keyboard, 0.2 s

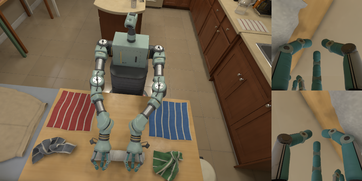R -129 915 119, -6 54 -84, 89 42 20, 24, tips 0 -20 146, 18 10 147, -17 10 147. L 48 914 114, -6 53 -84, 84 -43 -33, 24, tips 0 21 147, 18 -10 147, -17 -10 147. Base. Camera 1848, 6 82 58, 100 -7 0

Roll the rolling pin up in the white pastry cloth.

R> r8 w1 L> r8 w1 index -1 0 -1
